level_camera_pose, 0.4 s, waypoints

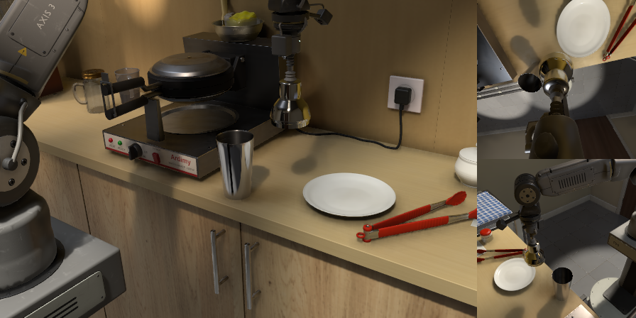R 89 265 957, 0 100 0, 80 0 -60, 0. Camera 523, -2 41 91, 100 4 0
R522566489500600500580500440000

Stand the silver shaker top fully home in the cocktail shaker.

R501567494500600500580500440000
